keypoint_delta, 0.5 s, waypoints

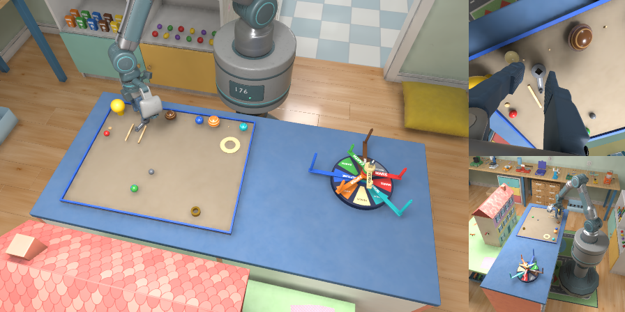R -341 951 827, 6 100 -7, 65 -10 -75, 40. Base. Camera 1009, -1 83 56, 100 1 0

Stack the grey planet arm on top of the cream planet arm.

R503504498491499486526499537 B500500500
